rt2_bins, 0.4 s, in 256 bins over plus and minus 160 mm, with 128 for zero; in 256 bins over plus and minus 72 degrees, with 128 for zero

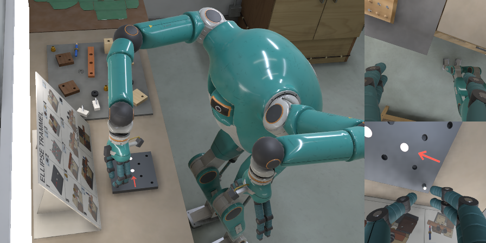R 575 110 55, 15 20 -97, -16 97 17, 22, tips 0 -23 146, 12 16 147, -12 15 146. L 353 463 239, 0 0 -100, 0 -100 0, 126, tips 0 75 145, 12 -74 147, -12 -74 147. Base. Camera 929 986 1339, -37 -57 -73, -89 46 9

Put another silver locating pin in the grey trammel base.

0 106 75 148 127 128 128 222 128 131 127 128 128 128 128 128 128 128 128 128 128 128 128 0 128 128 128 128 128 128 128 128 128 128 128 128
